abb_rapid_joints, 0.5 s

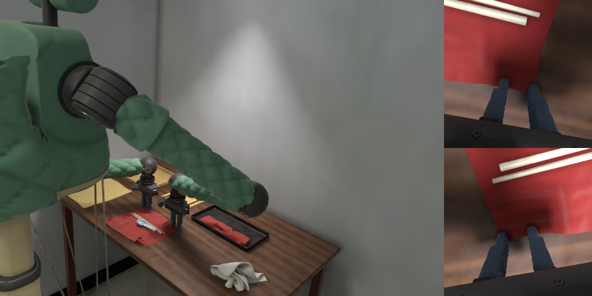R joints 50 29 -96 100 49 -74 79, 568 -8 14, 0 0 -100, -1 100 0, 27. L joints 5 28 -31 106 26 -94 35, 571 210 15, 0 0 -100, -1 100 0, 26. Torso joints 935. Base. Camera -443 -1088 957, 71 60 -35, 67 -74 9
T_ROB_R: MoveAbsJ [50.1,28.5,-95.5,100.3,49.3,-74.3,78.9], vmax, fine, tool0;
T_ROB_R: g_MoveTo 26.8;
T_ROB_L: MoveAbsJ [4.7,27.7,-30.7,105.7,25.9,-94.3,34.7], vmax, fine, tool0;
T_ROB_L: g_MoveTo 26.2;
Set_torso [935.1];
Set_base [0.0,0.0,0.0];

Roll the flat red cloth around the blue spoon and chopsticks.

T_ROB_R: MoveAbsJ [50.0,28.3,-95.5,99.8,49.3,-74.2,78.7], vmax, fine, tool0;
T_ROB_R: g_MoveTo 22.8;
T_ROB_L: MoveAbsJ [4.7,27.5,-30.9,105.3,25.8,-94.1,34.7], vmax, fine, tool0;
T_ROB_L: g_MoveTo 23.1;
